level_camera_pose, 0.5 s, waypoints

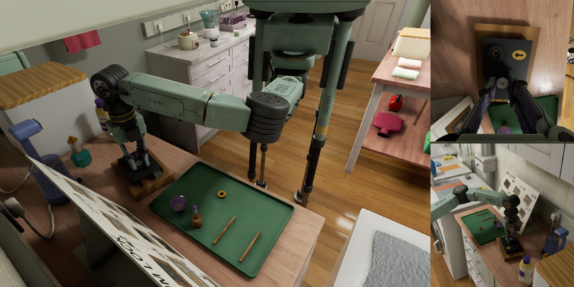R -254 477 549, 1 100 0, 74 0 67, 21. Base. Camera 549, -3 61 79, 100 6 0
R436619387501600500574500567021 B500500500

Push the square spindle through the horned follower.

R436619387501600500575500566032
